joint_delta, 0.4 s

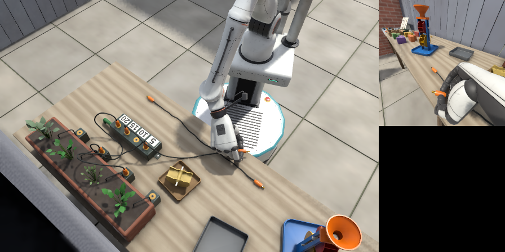R joints 18 29 123 -79 -46 98, 587 32 22, -7 52 -85, 99 13 0, 0, tips 24 49 154, 26 80 157, 9 62 95, -14 57 85, -30 58 77. Torso joints 475. Base. Camera 1199 -40 1086, -53 -13 -83, -26 96 1

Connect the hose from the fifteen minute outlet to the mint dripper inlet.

R500497499494499507499t501506497i501493497m500502495r500503495l500502496 B500500500
